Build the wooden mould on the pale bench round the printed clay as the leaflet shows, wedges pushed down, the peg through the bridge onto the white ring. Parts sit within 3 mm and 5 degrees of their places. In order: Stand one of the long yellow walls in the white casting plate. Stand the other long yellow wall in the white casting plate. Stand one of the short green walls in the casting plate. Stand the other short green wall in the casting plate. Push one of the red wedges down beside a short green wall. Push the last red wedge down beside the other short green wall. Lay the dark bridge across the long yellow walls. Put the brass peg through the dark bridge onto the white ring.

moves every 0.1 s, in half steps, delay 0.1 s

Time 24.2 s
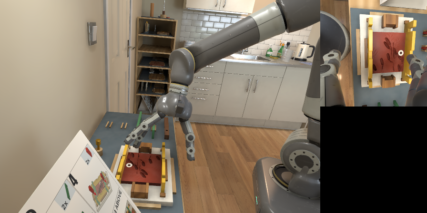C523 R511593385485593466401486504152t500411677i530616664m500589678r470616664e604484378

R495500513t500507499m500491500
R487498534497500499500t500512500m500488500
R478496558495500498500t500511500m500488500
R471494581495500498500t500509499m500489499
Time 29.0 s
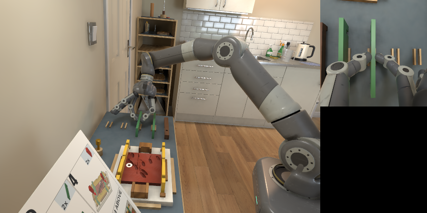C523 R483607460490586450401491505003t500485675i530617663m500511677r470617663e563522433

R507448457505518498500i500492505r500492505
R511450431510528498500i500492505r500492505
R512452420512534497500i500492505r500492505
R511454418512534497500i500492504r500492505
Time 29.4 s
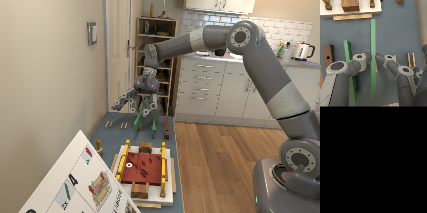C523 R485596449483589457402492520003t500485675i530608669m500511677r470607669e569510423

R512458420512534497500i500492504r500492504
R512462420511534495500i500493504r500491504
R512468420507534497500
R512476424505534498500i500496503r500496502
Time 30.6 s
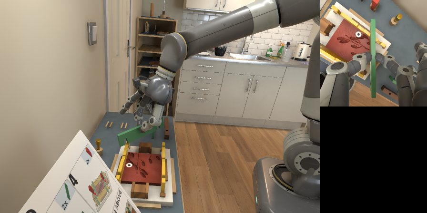C523 R491584401465593490448490585003t500485675i530596676m500511677r470595676e601484379

R510506430497534508500
R512508429497534508500
R512508431497536508500
R510510430496534511500
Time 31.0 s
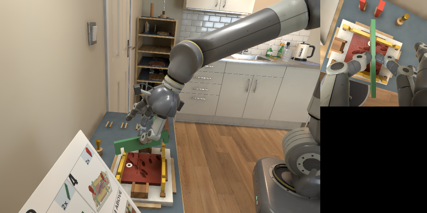C523 R493585385459591498473490596003t500485675i530596676m500511677r470595676e610483373

R510512430496532511500
R510514430498530510500e523502472
R508514439498524510500
R507512453500518509500
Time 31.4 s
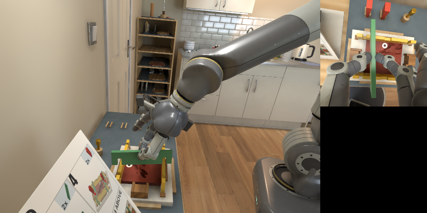C523 R495588370452588507497491600003t500485675i530596676m500511677r470595676e617483367

R505506473500510504500
hold
R500500500
hold
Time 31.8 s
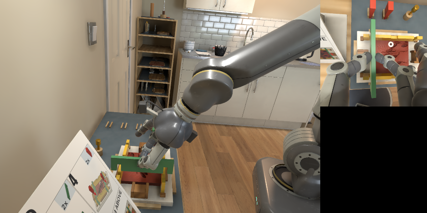C523 R496589365450586510504491599003t500485675i530595676m500511677r470595676e618484365

hold
R497506499500502500500
R497514497
R497520497
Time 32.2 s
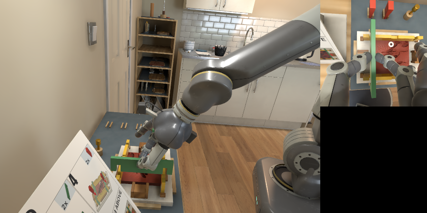C523 R496590365450586510505491599003t500485675i530595676m500511677r470595676e617484365

R500522500
R501524502
R500526500
R500526500496500502500
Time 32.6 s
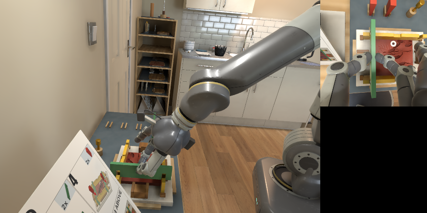C523 R495595365450586510505491599003t500485675i530595676m500511677r470595676e614484366

R500526500494500501500
R501524502496500500500
R500522500
R502518499503500501500
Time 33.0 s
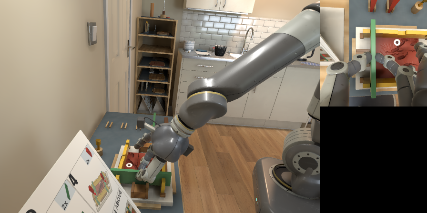C523 R495601365450586508505494600003t500485675i530595676m500511677r470595676e610483369

R502516499506500499500
R499510498504500500500
hold
hold
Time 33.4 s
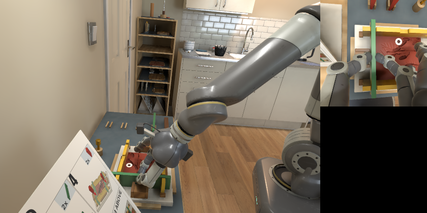C523 R495604365450586510505491599003t500485675i530595676m500512677r470595676e607484370

hold
Rt500511495i500499500m500481491
Rt500502499i500499500m500496499
Rt500499500i500501500m500501500
Rt500497500i500501500m500502500
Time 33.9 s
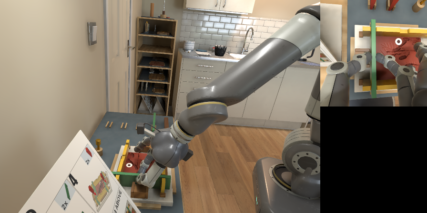C523 R495603365450586510505491599005t500485675i530594676m500513678r470595676e607484370

Rt500496500m500502499
Rt500492500i500505497m500506499r500505498
Rt500489502i500516491m500508500r500515492
Rt500487502i500517490r500517491
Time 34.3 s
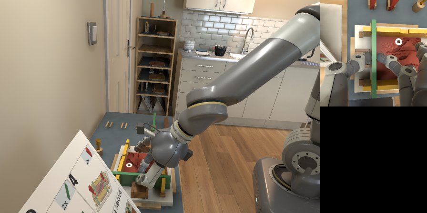C523 R495603365450586510505491599013t500482674i530598675m500518677r470597675e607484370

Rt500488502i500516489m500503500r500516490
Rt500489502i500513490m500501500r500514490
R501494502t500491502i500511491r500512491
R501474502502500499500r500509493
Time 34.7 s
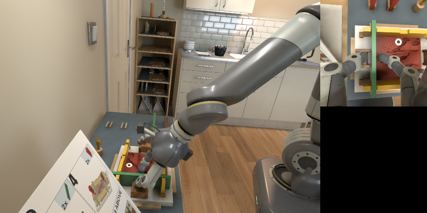C523 R495603365450586510505491599026t500473675i530619662m500523678r470618662e607484370

R500460509501496497500t500499501i500504497
R501462526500488496500t500506500i500502498
R502474543501482493500
R502482552502478490500e506498517
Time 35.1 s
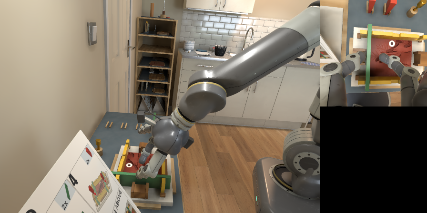C523 R496596369451587508499490600028t500471676i530624657m500523678r470624658e613483367

R501486556502474490500e496498526
R501490561500472491500t500502500
R502492567502470490500
R502492572502466490500
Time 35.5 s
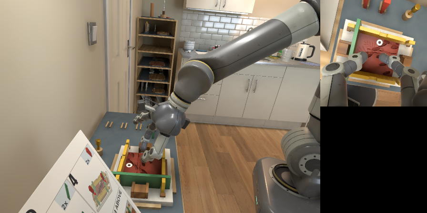C523 R496593381457590500478490597025t500475676i530624657m500523678r470624657e613483371

R503494575502464490500
R504496577503464492500
R503500575502464495500
R503502575502464495500
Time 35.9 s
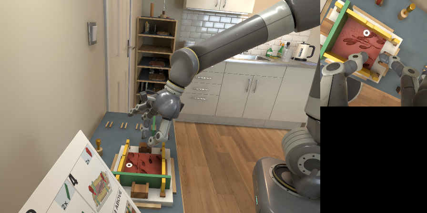C523 R497592398464593490452490587024t500475676i530624657m500523678r470624657e607483376

R503504573503462497500
R503504573502462499500
R504506573498464501500
R504506573496464502500
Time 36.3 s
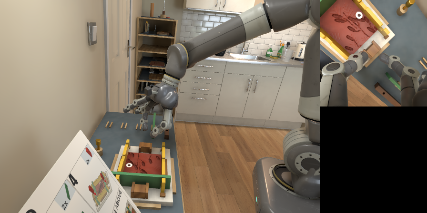C523 R498593414469593482429491570024t500475676i530624657m500523678r470624657e598485382

R503506573496464502500
R502506572495464502500
R503506569493464503500
R503506569491464504500
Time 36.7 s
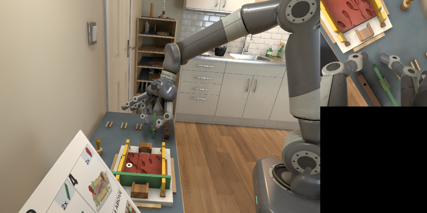C523 R499594429475592470413492548024t500475676i530624657m500523678r470624657e588489393

R504508571491464504500
R503510573491466504500
R503514580490466502500
R503518584488466503500
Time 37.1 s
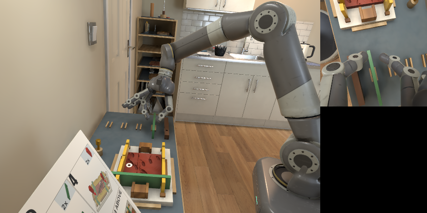C523 R500595445482589458403491523024t500475676i530624657m500523678r470624657e579496408

R502518576490474502500
R502516558492482501500
R502510530496490500500
R500504511
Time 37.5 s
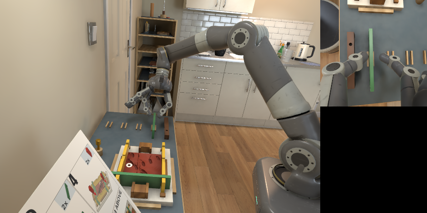C523 R501599460489585449401491506024t500475676i530624657m500523678r470624657e571509424

hold
hold
R500512500500500500500
R500524500
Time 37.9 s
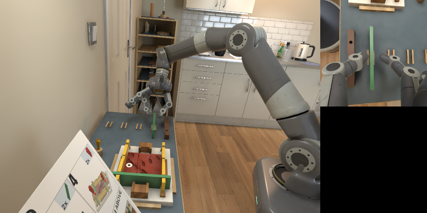C523 R501599460490585449401491506024t500475676i530624657m500523678r470624657e571510426

R500530500
R502528499
R502526499
R500522500
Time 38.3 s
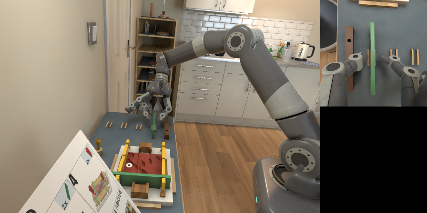C523 R501605460490585448401491505024t500475676i530624657m500523678r470624657e570512427

R500512500
hold
R500500500
hold
Rt500505500m500497501
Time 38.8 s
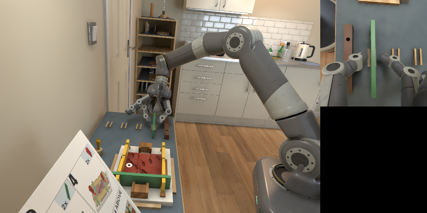C523 R501608460490585448401491506024t500475676i530624657m500523678r470624657e569513427

Rm500496501
Rt500506500m500495500
Rt500506500m500494500
Rt500506500m500494500
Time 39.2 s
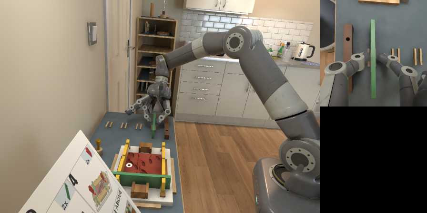C523 R501608460490585448401491506015t500481676i530624657m500519678r470624657e569513427

Rt500506500m500494500
Rt500506500m500494500
Rt500504498i500499501m500492497
R500500500t500511494i500497503m500480490r500497503
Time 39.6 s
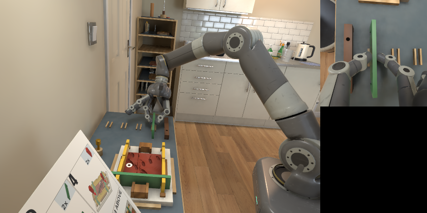C523 R501608460490585448401491506006t500485677i530624657m500515680r470624657e569513427

Rt500518490i500494505m500470483r500493506
R500496500t500520490i500492506m500469483r500493506
R501476497t500520490i500492506r500492506
R500454491503504501500i500492506r500492506
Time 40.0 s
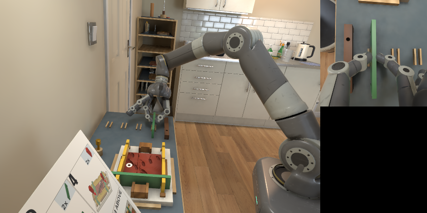C523 R501607460490585448401491506003t500486675i530617662m500513678r470618663e569513427

R498448477506518499500i500492505r500492506
R497450460509528496500i500492505r500492505
R497452449511532495500i500492505r500493504
R497456451512534497500i500493504
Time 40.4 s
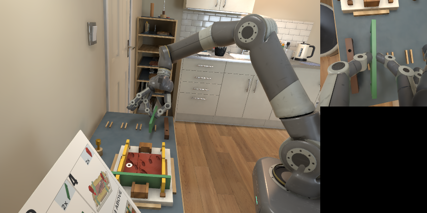C523 R500596454484588455402492520003t500486675i530608669m500513678r470608670e574504419

R497460451512536497500i500493504r500494503
R497464451510536498500i500493504r500493504
R497470451507534497500
R497476455507534497500i500494503r500495502
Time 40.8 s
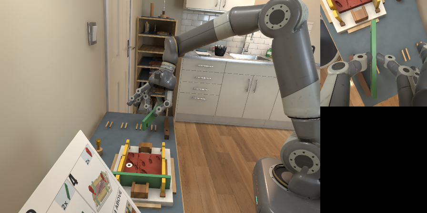C523 R499588443475591468411492546003t500486675i530599674m500513678r470600674e583493402

R495482456505534498500
R497484455503536497500
R498490457501536497500r500498501
R498494457502536499500
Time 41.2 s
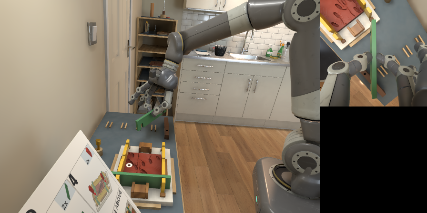C523 R498584434470593479427492568003t500486675i530595676m500513678r470596675e591488391

R498496457501536502500
R496498458499536503500
R496502458499536503500
R498504457498534505500
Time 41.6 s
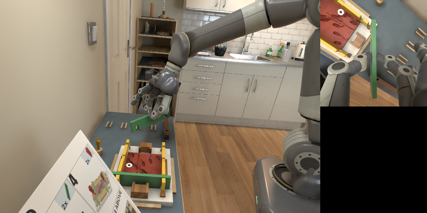C523 R497584424464593488449491585003t500486675i530595676m500513678r470595676e599485383

R498504457497534508500
R498506457498536510500
R497508455498536510500
R498510457496534511500
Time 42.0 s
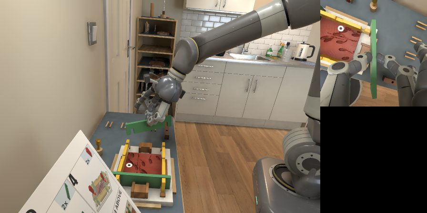C523 R497585415457590497474490596003t500486675i530595676m500513678r470595676e607483378

R497514455496534511500
R497516455499532512500
R498514461500526511500
R498510472499518507500
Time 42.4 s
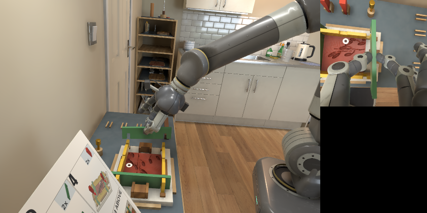C523 R496588406450586507499491600003t500486675i530595676m500513678r470595676e613483373

R500506485
R500502496501502502500
hold
R500498500500500500500
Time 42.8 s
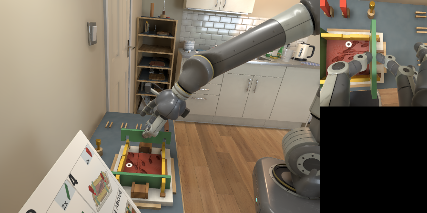C523 R496590403448585510505491599003t500486675i530595676m500513678r470595676e615483372

hold
R500500500
R499508498502500499500
R498514496504500500500
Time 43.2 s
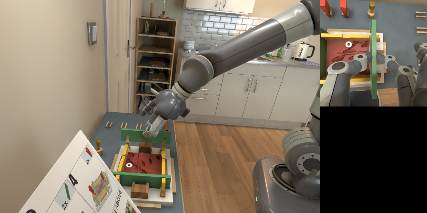C523 R496590403448585511505491599003t500486675i530595676m500513678r470595676e615483372

R498518496
R501522497
R500526500
R500526500503500501500
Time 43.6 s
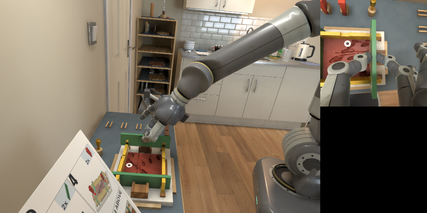C523 R495594402448585512505489599003t500486675i530595676m500513678r470595676e613483372

R500526500504500500500
R500526500506500499500
R500522500
R502520499500500500500
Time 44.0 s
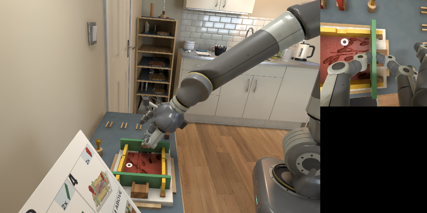C523 R495600402449584515505486599003t500486675i530595676m500513678r470595676e609483374

R502518499496500500500
R500516500494500501500
hold
R500502500
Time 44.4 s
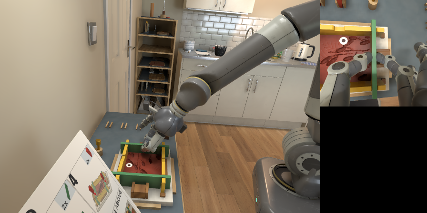C523 R495604402448585512505489599003t500486675i530595676m500513678r470595676e606483375

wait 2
Rt500510496m500484493
Rt500500501m500499500
Rt500498500m500501500
Rt500497500m500502500
Rt500496499m500503499
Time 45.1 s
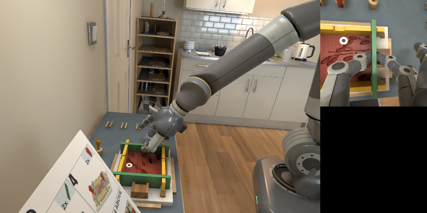C523 R495604402448585512505489599007t500484676i530595676m500515679r470595676e606483375

Rt500492499i500509496m500507499r500509496
Rt500490500i500519490m500510500r500517491
Ri500520488m500507500r500518489
Ri500516489r500515490
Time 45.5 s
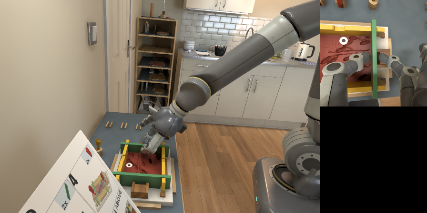C523 R495604402448585512505489599023t500476675i530608670m500523678r470607671e606483375

Ri500512491m500501500r500513490
R500488500i500509493r500510492
R500466500r500507494
R497456499499492498500i500502498
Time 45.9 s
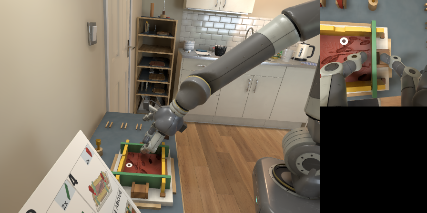C523 R495602402448585512505489599028t500473676i530623658m500525678r470622659e607483375

R490460493502478495500
R485472491503468492500
R484482490501464493500i500503497
R484488490501464493500
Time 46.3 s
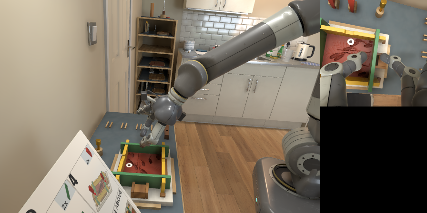C523 R493594401450587505487487598028t500473676i530622659m500525678r470624657e610483374

R484490490503464492500
R484492490504464494500
R487492491504464494500
R485492491504464494500
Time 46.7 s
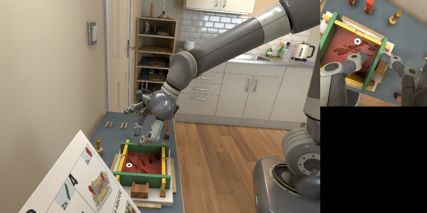C523 R490592398455589494460486591028t500473676i530622659m500525678r470624657e605484376

R485492491504464494500
R485494491504464494500
R486496493505464496500
R486496493505466498500
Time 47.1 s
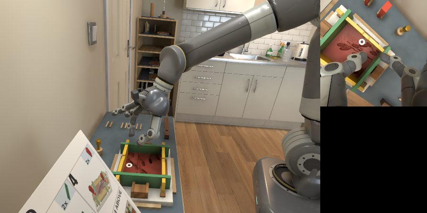C523 R487591396462591485436486575028t500473676i530622659m500525678r470624657e599484379

R485496491507466497500
R485496491507464497500
R486498493506464495500
R487498495507464497500
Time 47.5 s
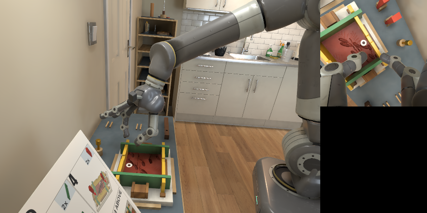C523 R484590394469593481417484554028t500473676i530622659m500525678r470624657e593486382

R487498495507466497500
R488498492505466498500
R488500492506464499500
R487500495508464499500
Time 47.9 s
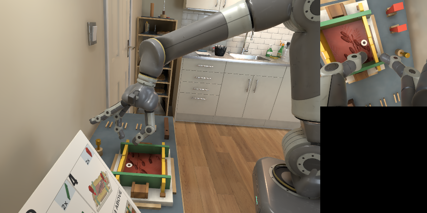C523 R481590392477595478406484529028t500473676i530622659m500525678r470624657e587488384

R487500495508466499500
R484500494508466499500
R486500493509464500500
R486500493507464501500
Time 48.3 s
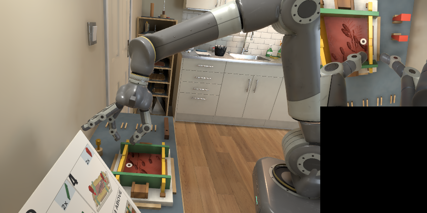C523 R478589391484596479401484501028t500473676i530622659m500525678r470624657e581490386

R486500493507466501500
R483500492507466501500
R483502492507464501500
R481500493507464501500
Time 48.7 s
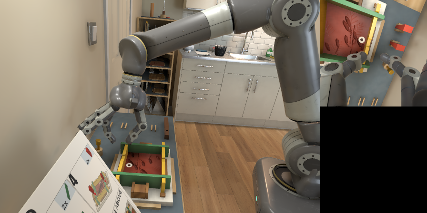C523 R475590390488597481405483473028t500473676i530622659m500525678r470624657e577492387

R481500493508466503500
R481502493508466503500
R481502493506464504500
R479502492505464506500
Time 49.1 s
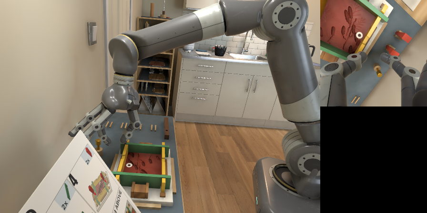C523 R471590388492598484416484447028t500473676i530622659m500525678r470624657e572494388

R480502494505466506500
R479502492505466506500
R477502493505466506500
R477502493505464506500
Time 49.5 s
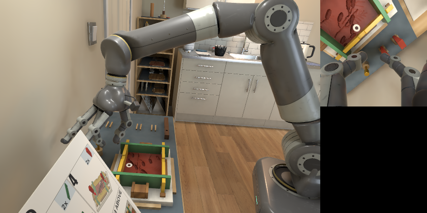C523 R466590386491599485435483426028t500473676i530622659m500525678r470624657e568496390

R479502492505464506500
R479502492505466506500
R477502493505466506500
R477504493505464506500
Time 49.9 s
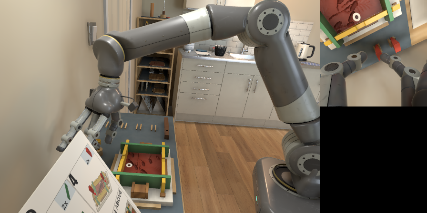C523 R461591385491599487458484411028t500473676i530622659m500525678r470624657e564499391

R476504491503464507500
R476506491503466507500
R475510489503466507500
R475514489503470507500
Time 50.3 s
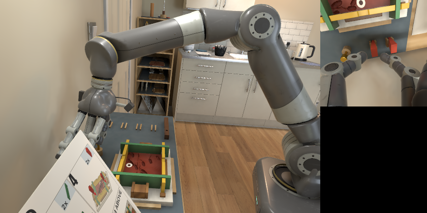C523 R456592383490599487485485402028t500473676i530622659m500525678r470624657e560502392

R481512491501478506500
R488508492500486504500
hold
hold
